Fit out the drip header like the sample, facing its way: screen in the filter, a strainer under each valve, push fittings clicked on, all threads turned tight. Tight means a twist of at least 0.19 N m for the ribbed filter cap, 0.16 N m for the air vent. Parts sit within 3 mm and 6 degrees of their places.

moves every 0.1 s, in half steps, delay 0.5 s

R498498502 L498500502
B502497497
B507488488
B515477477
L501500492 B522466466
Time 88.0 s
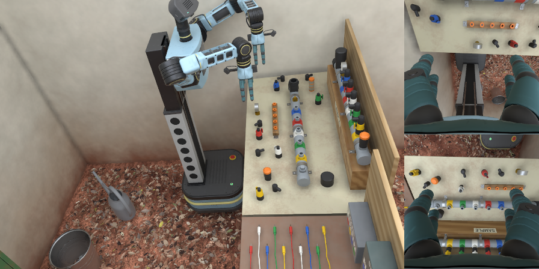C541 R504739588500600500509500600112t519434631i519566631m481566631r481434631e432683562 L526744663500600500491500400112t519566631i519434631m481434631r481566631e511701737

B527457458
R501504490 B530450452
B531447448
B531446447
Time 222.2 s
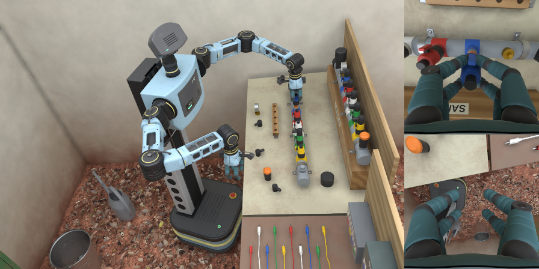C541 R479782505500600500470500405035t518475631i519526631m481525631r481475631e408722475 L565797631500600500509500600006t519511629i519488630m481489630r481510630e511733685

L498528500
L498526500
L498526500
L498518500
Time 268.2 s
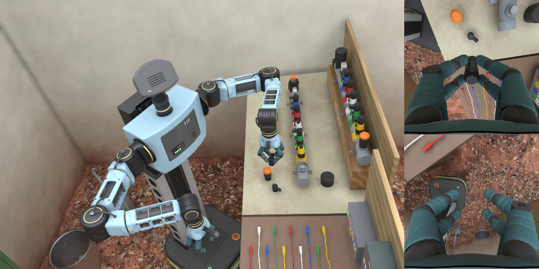C541 R443782428500600500443500418035t518475631i519526631m481525631r481475631e367722420 L520775515500600499598500478008t518513630i519488631m481483631r481517631e529731588

L579532587500382498500
L572532580502384500500
L557534564502392500500
L541532547502406500500
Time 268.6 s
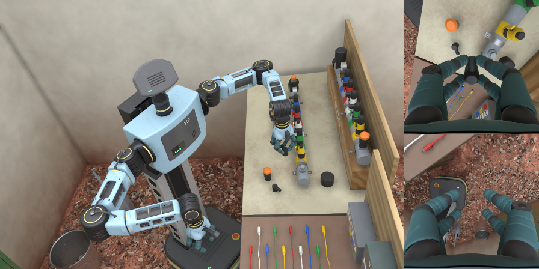C541 R443782428500600500443500418035t518475631i519526631m481525631r481475631e367722420 L534779530499600499590501543008t518513630i519488631m481483631r481517631e524730604

L523524527500436498500t500487494i500525486
L511512513
hold
hold
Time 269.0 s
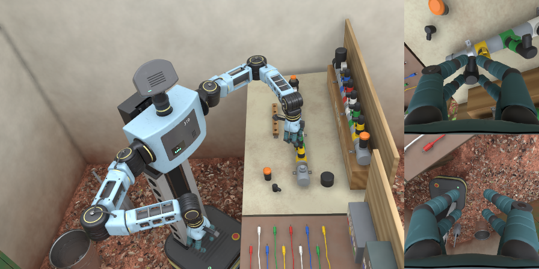C541 R443782428500600500443500418035t518475631i519526631m481525631r481475631e367722420 L547785543499600499545501589008t518513630i519488631m481483631r481517631e518729614

hold
hold
hold
hold
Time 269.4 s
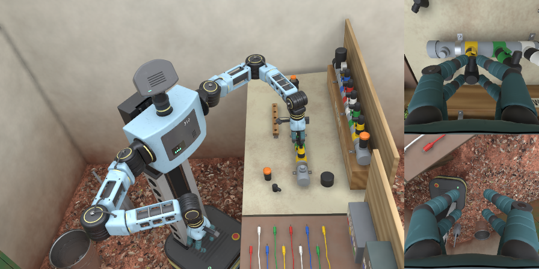C541 R444782428500600500443500418035t518475631i519526631m481525631r481475631e367722420 L551788548500600500512500599008t518513630i519489630m481484631r481517631e516729616

L496498500
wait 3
L498502502502516502500
L498504502502530504500
L500508502501542506500
L500512502501544506500
L500518502502534504500
L498522502
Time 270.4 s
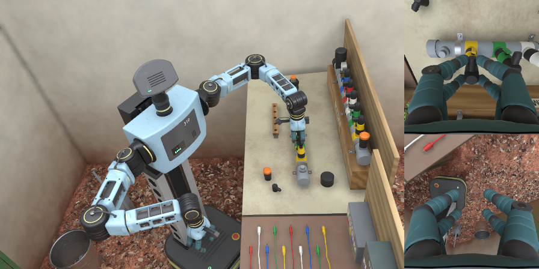C541 R443782428500600500443500418035t518475631i519526631m481525631r481475631e367722420 L551788548500600500512500599008t518513630i519489630m481484631r481517631e516729616

L498524500
L498522500
L498516500
hold
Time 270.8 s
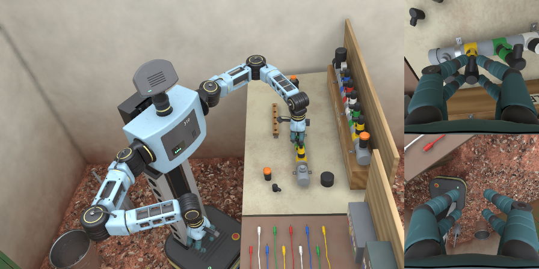C541 R443782428500600500443500418035t518475631i519526631m481525631r481475631e367722420 L551790548497600501533500594008t518513630i519489630m481484631r481517631e517730615

hold
L496500502
hold
hold
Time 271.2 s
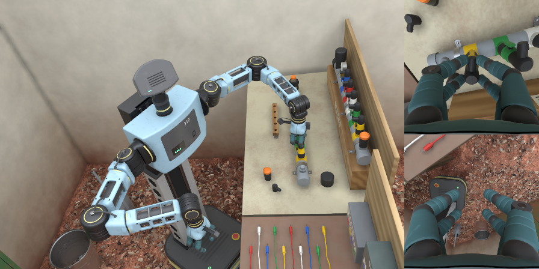C541 R444782428500600500443500418035t518475631i519526631m481525631r481475631e367722420 L551794548496600501538500592008t518513630i519489630m481484631r481517631e517730614

L498502500t500478488i500535476m500536477r500464478
L498506500t500471481i500543463m500545465r500455465
L498510500t500470481i500543462m500545464r500455464
L498518502r500455464
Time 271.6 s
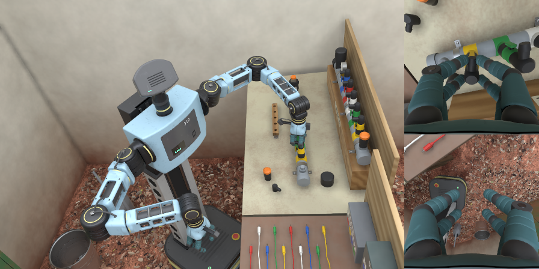C541 R443782428500600500443500418035t518475631i519526631m481525631r481475631e367722420 L551795548497600501538500592008t518513630i519489630m481484631r481517631e518731614

L498522502
L498528502
hold
hold
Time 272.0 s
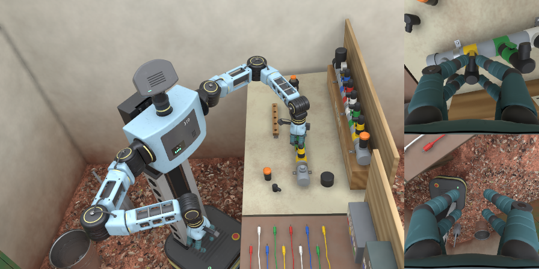C541 R443782428500600500443500418035t518475631i519526631m481525631r481475631e367722420 L551795548497600501538500593006t518512629i519490630m481484630r481516630e517731614

hold
L498514502
L498504502
L498498502
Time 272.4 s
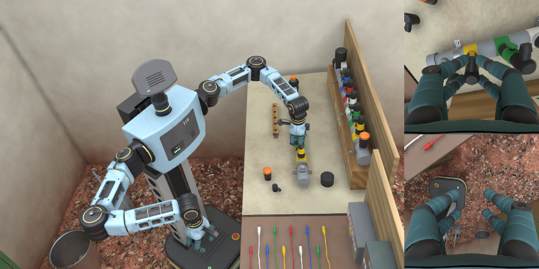C541 R443782428500600500443500418035t518475631i519526631m481525631r481475631e367722420 L551795548498600501538500593006t519512629i519490630m481485630r481516630e517731614

L498494502
L498494500
hold
L498494500
hold
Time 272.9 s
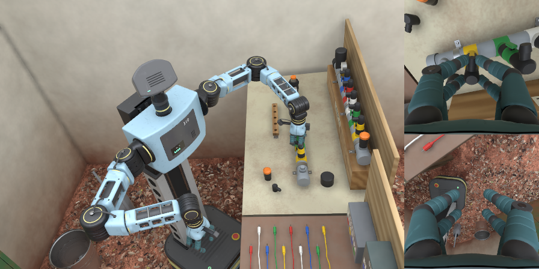C541 R443782428500600500443500418035t518475631i519526631m481525631r481475631e367722420 L551795548497600501538500593006t519512629i519490630m481485630r481516630e518731614

hold
L498494500500486500500
L496496498500470500500
L496496496500456500500
L496498496500452500500
L496498498500464500500
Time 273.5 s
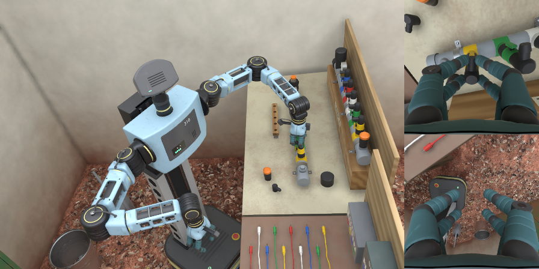C541 R444782428500600500443500418035t518475631i519526631m481525631r481475631e367722420 L551795548496600501538500593006t519512629i519490630m481484630r481516630e517731614

hold
hold
hold
hold
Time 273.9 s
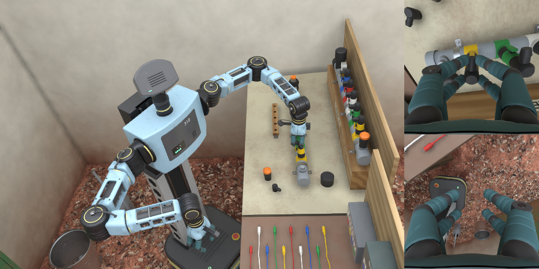C541 R444782428500600500443500418035t518475631i519526631m481525631r481475631e367722420 L551795547496600501527500596006t519512629i519490630m481484630r481516630e518731614

L498500502t500477487i500535475m500537476r500463476
L498502502t500492496i500514493m500514494r500486494
Lt500501500i500499500m500499500r500501500
Lt500503500i500497500m500497500r500503500
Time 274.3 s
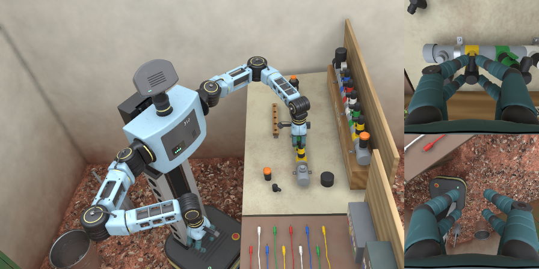C541 R444782428500600500443500418035t518475631i519526631m481525631r481475631e367722420 L551795547496600501512500599006t519512629i519490630m481484630r481516630e518731614

Lt500504500i500496500m500496500r500505500
L498498500t500510501i500487500m500491500r500509500
L498478500t500510501i500486500m500491500
L496452500t500507501i500491500m500496500r500503500
Re502500502 L489420491500510498500e502480498
L476404477498522498500
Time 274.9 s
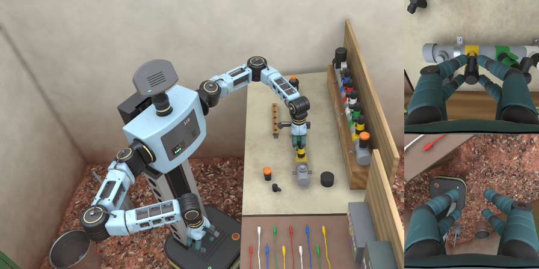C541 R443782428500600500443500418035t518475631i519526631m481525631r481475631e367722420 L551795547496600500511500599012t519515630i519487630m481481631r481519630e518731614

L451434450498538498500
L426484424498552498500
L411536410500558498500
L408568404498558498500
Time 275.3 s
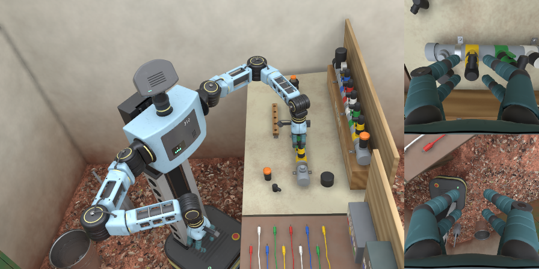C541 R444782428500600500443500418035t518475631i519526631m481525631r481475631e367722420 L551791547496600501511500599034t519525631i519475630m481474631r481526631e518731614

L409588408498556500500
L413600412496554500500
L418610421498550500500e524544424
L427618430498548498500
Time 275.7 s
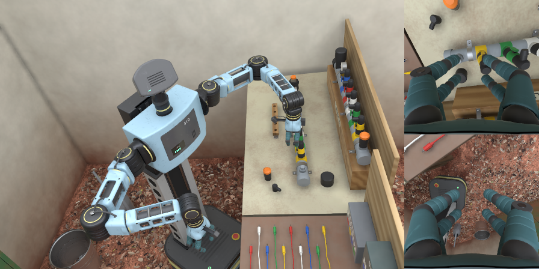C541 R443782428500600500443500418035t518475631i519526631m481525631r481475631e367722420 L543782539497600500532500595034t519525631i519475630m481474631r481525631e519729612

L441616445498542498500
L458608461498534498500
L476576479498522500500
hold
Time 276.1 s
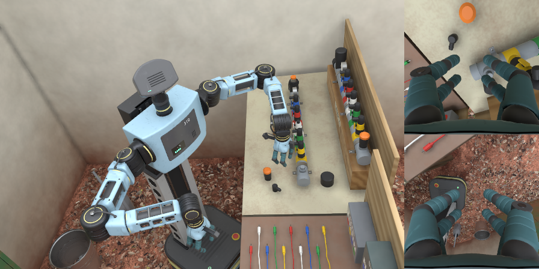C541 R443782428500600500443500418035t518475631i519526631m481525631r481475631e367722420 L530796524498600501559500580034t519525631i519475630m481474631r481525631e524734601

L494516499498504500500
L498504502
hold
hold
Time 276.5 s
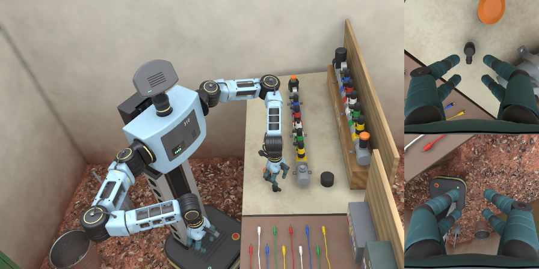C541 R443782428500600500443500418035t518475631i519526631m481525631r481475631e367722420 L521814515499600501576500565034t519525631i519475630m481474631r481525631e527742589

hold
hold
L502500502
hold
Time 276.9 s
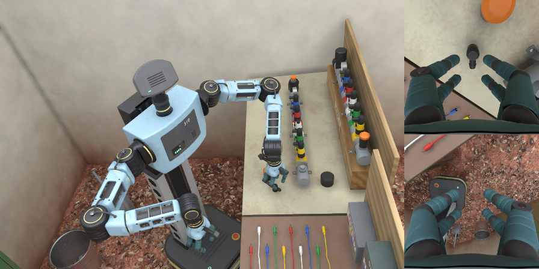C541 R443782428500600500443500418035t518475631i519526631m481525631r481475631e367722420 L520818514499600500578500563034t519525631i519475630m481474631r481525631e527744588

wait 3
L498512502t500498500i500502500m500503500r500498500
L498526502500502498500t500493499i500511498m500511498r500489498
L498540504t500497500i500504500m500504500r500496500
L500546504t500491497i500513496m500513496r500487496
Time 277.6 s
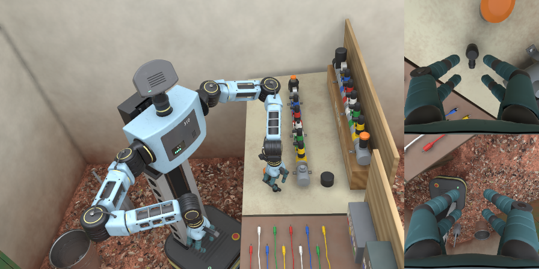C541 R443782428500600500443500418035t518475631i519526631m481525631r481475631e367722420 L520818514499600500578500563034t519525631i519475630m481474631r481525631e527744588

L498544502t500503501i500496501m500496501r500504501
L500536502
L498522502m500493502
hold
hold
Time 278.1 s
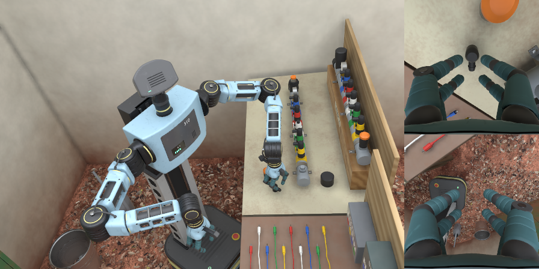C541 R443782428500600500443500418035t518475631i519526631m481525631r481475631e367722420 L520821514500600501578500562023t519520630i519481630m481480630r481519630e526745587

hold
hold
L500500502t500495499i500504500m500504500r500496500
L500502502t500495499
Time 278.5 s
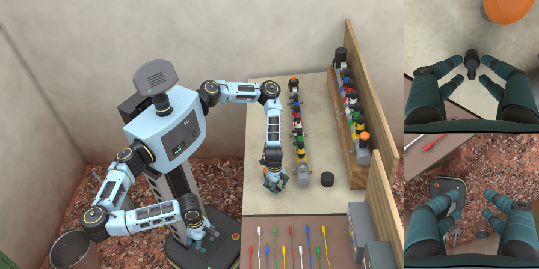C541 R443782428500600500443500418035t518475631i519526631m481525631r481475631e367722420 L520827514500600501578500562028t519523631i519478630m481478631r481521630e526748586

Lt500495500m500504500r500496500
Lt500496500i500504500m500504500r500496500
Lt500496500i500504500m500504500r500496500
Lt500501500i500499500m500504500r500496500
Lm500504500r500496500
L498496500m500504500r500496500
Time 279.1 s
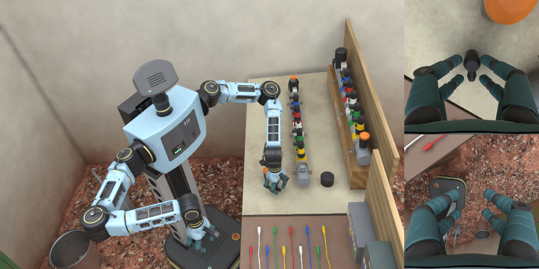C541 R443782428500600500443500418035t518475631i519526631m481525631r481475631e367722420 L520828514500600500578500562024t519520631i519479631m481480631r481520631e526748586

L498476502m500504500r500496500
L500448502498504500500t500497499i500504499m500503499r500497499
L503412508498516500500t500492497i500512496m500511495r500489495
L508386519500532500500t500488496i500518494m500517492r500483492
L520376542500554500500t500487495i500520492m500520490r500481490
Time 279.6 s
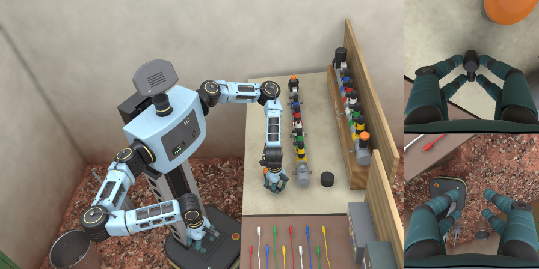C541 R443782428500600500443500418035t518475631i519526631m481525631r481475631e367722420 L520828514500600501578500562022t519518631i519480631m481485631r481515631e526748586

L531378568502572500500t500487495i500521491m500521489r500479489
L543390591500586500500t500485494i500523489m500523488r500478488
L549404608502594502500
L554418618502598500500t500486494
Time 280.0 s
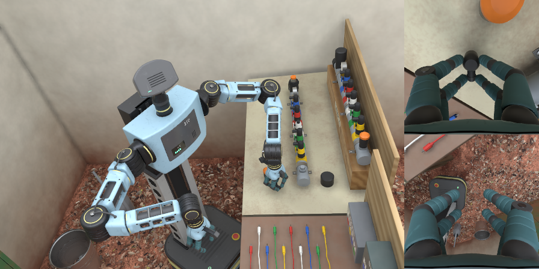C541 R443782428500600500443500418035t518475631i519526631m481525631r481475631e367722420 L520822514500600500580500560020t519517630i519481630m481487631r481513631e526746588

L557428625502600500500i500523490r500478489
L559438629502602500500
L560444631502604500500
L562452633500604500500
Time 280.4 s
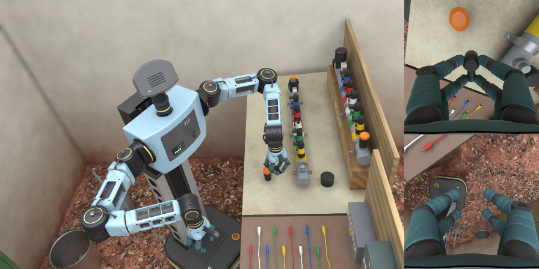C541 R443782428500600500443500418035t518475631i519526631m481525631r481475631e367722420 L525803523501600499595500530017t519516630i519482630m481488630r481512630e525737599

L564460636500604500500
L564468638500606500500e434482557
L564478638500610498500e437488548
L562490635500612498500e446496538
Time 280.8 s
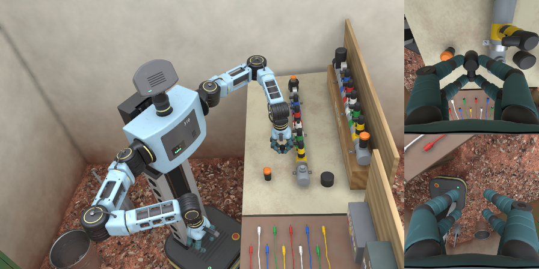C541 R443782428500600500443500418035t518475631i519526631m481525631r481475631e367722420 L534790542500600499597500476017t519516630i519482630m481488630r481512630e516729616

L559506629500612498500
L547526606502604498500
L534542580502590498500
L519536548502562498500
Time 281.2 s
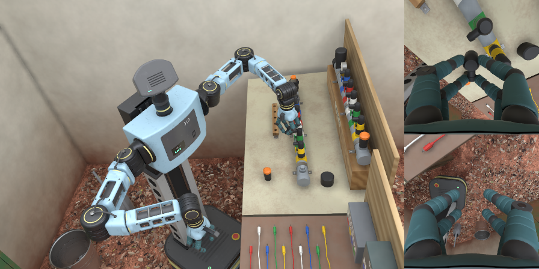C541 R443782428500600500443500418035t518475631i519526631m481525631r481475631e367722420 L544784563499600499569500427017t519516630i519482630m481488630r481512630e504724629

hold
L501508508
Lt500491497i500516494m500515493r500485494
hold
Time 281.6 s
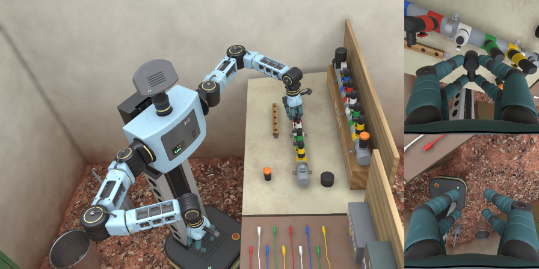C541 R443782428500600500443500418035t518475631i519526631m481525631r481475631e367722420 L554784583499600499515499401017t519516630i519482630m481488630r481512630e496723634

hold
L496500500501502494500
L496504498501504490500
L494508497499506488500
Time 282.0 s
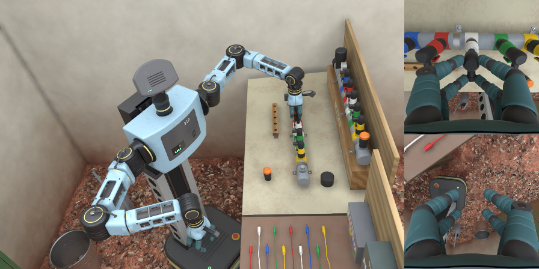C541 R444782428500600500443500418035t518475631i519526631m481525631r481475631e367722420 L556788589499600499489499401017t519516630i519482630m481488630r481512630e495723634

L494512499499506488500
L496516500
L496520500
L498522500
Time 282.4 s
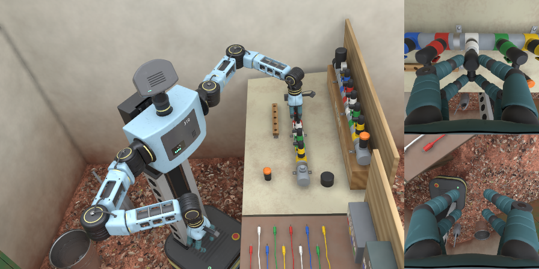C541 R444782428500600500443500418035t518475631i519526631m481525631r481475631e367722420 L556789589500600500488500401017t519516630i519482630m481488630r481512630e495723634

L498522500
hold
hold
hold
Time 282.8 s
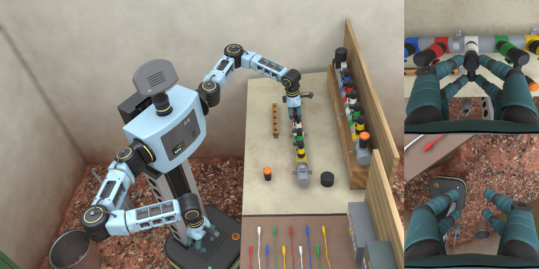C541 R443782428500600500443500418035t518475631i519526631m481525631r481475631e367722420 L556791589506600500485501401017t519516630i519482630m481488630r481512630e493722636

Lt499489495i500519492m500517492r500482491
L498502500t499487495i500521491m500520491r500480490
Lt500485494i500524489m500522489r500478488
L498504500t500477489i500535479m500533478r500467478
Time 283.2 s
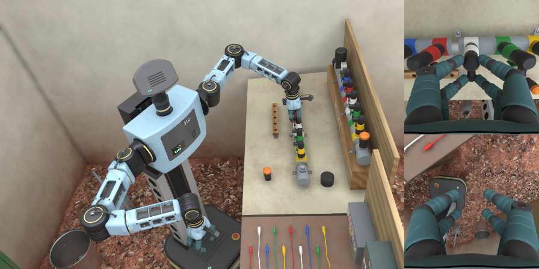C541 R444782428500600500443500418035t518475631i519526631m481525631r481475631e367722420 L556794589507600500485501401017t519516630i519482630m481488630r481512630e493722635

L498506500t500470482i500544467m500542466r500458466
L498510500t500470481i500545465m500542464r500458465
L500516500m500542465
L500522500
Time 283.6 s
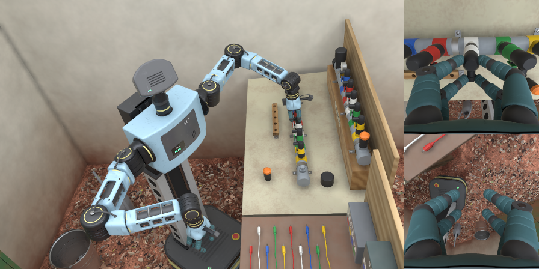C541 R443782428500600500443500418035t518475631i519526631m481525631r481475631e367722420 L556794589507600500485501401017t518516630i519482630m481488630r481512630e493722635

L500528500500500500500t499471483
L502530500
hold
hold
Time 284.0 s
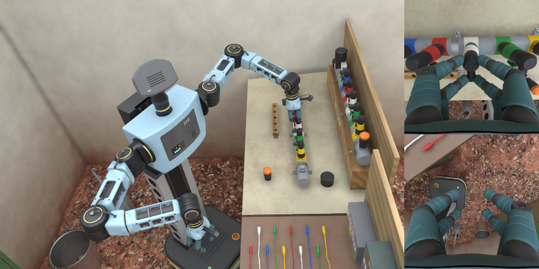C541 R443782428500600500443500418035t518475631i519526631m481525631r481475631e367722420 L556794589507600500485501401015t519515629i519483630m481489630r481510630e494722635

hold
L502516502
L502504502
L502498502
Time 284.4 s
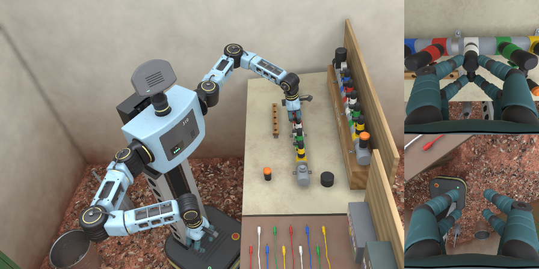C541 R443782428500600500443500418035t518475631i519526631m481525631r481475631e367722420 L556795589508600500485501401015t519514629i519483630m481489630r481510629e494722635

L502494500
L500494500t500471482i500544466m500542464r500459465
L500494500
hold
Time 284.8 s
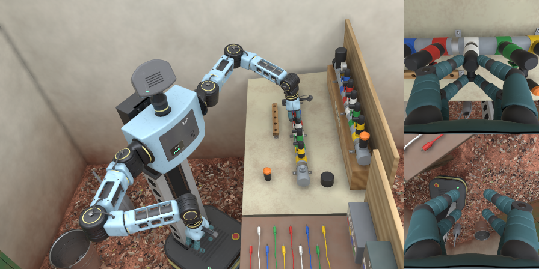C541 R443782428500600500443500418035t518475631i519526631m481525631r481475631e368722420 L556795589508600500485501401015t519514629i519483630m481489630r481510629e494722635

hold
L500496500t500484493i500526487m500525486r500476486
Lt499500500i500501500m500499500r500499500
Lt500502500i500498500m500498500r500502500
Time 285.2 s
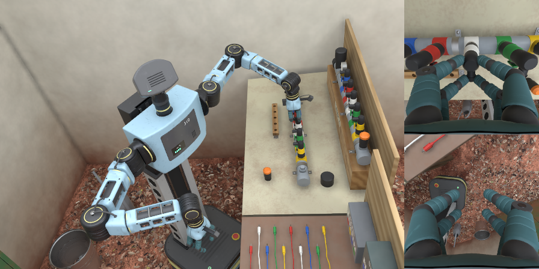C541 R444782428500600500443500418035t518475631i519526631m481525631r481475631e367722420 L556794589506600500485501401015t519515629i519483630m481489630r481510629e494722635

Lt500504500i500496500m500496500r500504500
Lt500507500i500494500m500490500r500511500
L498496500t500508501i500493500m500488500r500513500
L498480500t500505502i500497501m500491501r500509501
L498458496500498500500t500502501m500496501
L505432476500492500500
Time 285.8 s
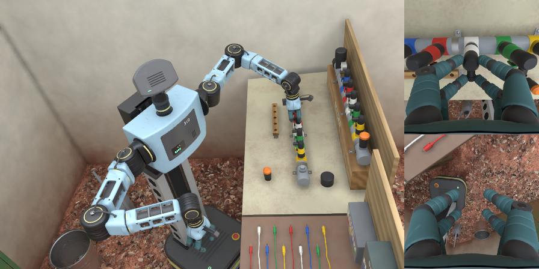C541 R443782428500600500443500418035t518475631i519526631m481525631r481475631e367722420 L556794589507600500485501401020t519517630i519481631m481486630r481512630e494722635

L511420451500484502500
L523436414500478504500
L532464387498474504500
L536496367498472504500
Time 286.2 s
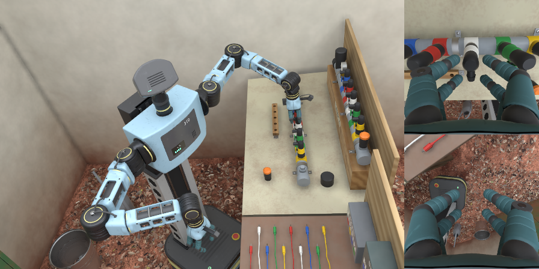C541 R444782428500600500443500418035t518475631i519526631m481525631r481475631e367722420 L556793589507600500485501401034t519524631i519474631m481476630r481523630e493722635

L539520361498472504500
L537538361498472502500
L537548363498474502500
L534558367498474502500e576530388
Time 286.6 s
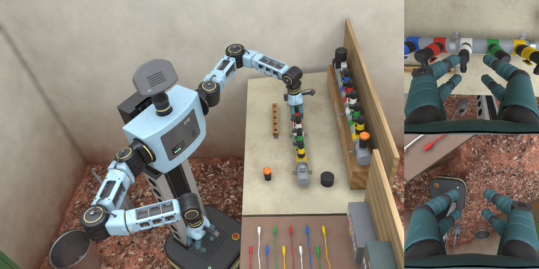C541 R443782428500600500443500418035t518475631i519526631m481525631r481475631e367722420 L558782583507600500492501400033t519525631i519475631m481475631r481525631e497722633

L534566369500474502500
L536572373500476500500
L535580377500476500500
L533590383498476500500
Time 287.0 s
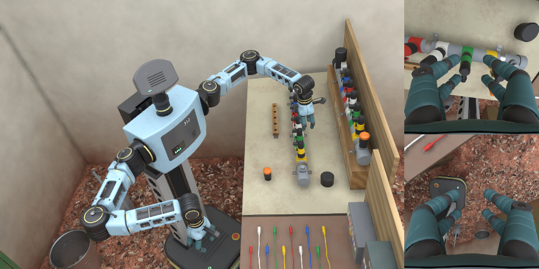C541 R444782428500600500443500418035t518475631i519526631m481525631r481475631e367722420 L565784561504600500507500400033t519525631i519475631m481475631r481525631e513727620

L530596393498476500500
L523598414498478500500
L517592439498482498500
L510568467498488498500
